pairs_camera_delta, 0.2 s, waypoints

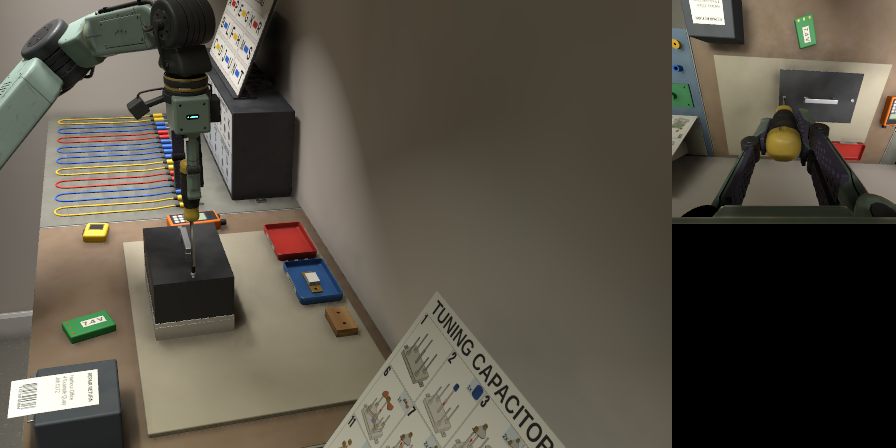R -226 -65 1105, -5 89 46, -36 -44 82, 31. Base. Camera 750, 7 -89 -45

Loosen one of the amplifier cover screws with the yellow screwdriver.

position x=+0 y=+1 z=+0 rotation rx=+2.1 ry=-25.8 rz=-13.1 grip=-9 | base forward=+0 left=+0 turn_left=+0.0
